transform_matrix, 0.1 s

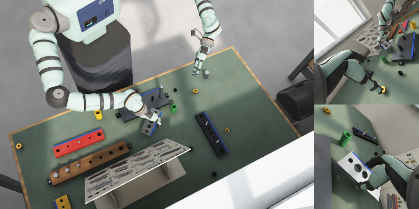R 551 -86 55, 0 -1 -100, 91 40 0, 49, tips 12 7 105, 20 69 105, 5 69 105. L 514 232 163, 9 -36 -93, -55 76 -35, 81, tips 13 10 103, 18 -89 104, 3 -90 105. Base. Camera 896 -439 1229, -30 33 -89, 68 73 4
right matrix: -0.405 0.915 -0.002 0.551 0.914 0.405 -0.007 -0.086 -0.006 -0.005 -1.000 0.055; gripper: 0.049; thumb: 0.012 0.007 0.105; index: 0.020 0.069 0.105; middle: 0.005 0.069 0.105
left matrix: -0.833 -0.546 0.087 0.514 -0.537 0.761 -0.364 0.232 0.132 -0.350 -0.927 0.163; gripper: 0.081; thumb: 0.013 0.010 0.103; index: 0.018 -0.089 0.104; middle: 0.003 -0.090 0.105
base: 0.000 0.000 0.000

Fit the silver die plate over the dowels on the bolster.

right matrix: -0.693 0.721 -0.001 0.535 0.721 0.693 0.001 -0.079 0.002 0.000 -1.000 0.067; gripper: 0.035; thumb: 0.016 0.048 0.093; index: 0.019 0.048 0.101; middle: 0.005 0.048 0.099
left matrix: -0.833 -0.546 0.088 0.514 -0.537 0.761 -0.364 0.232 0.132 -0.350 -0.927 0.163
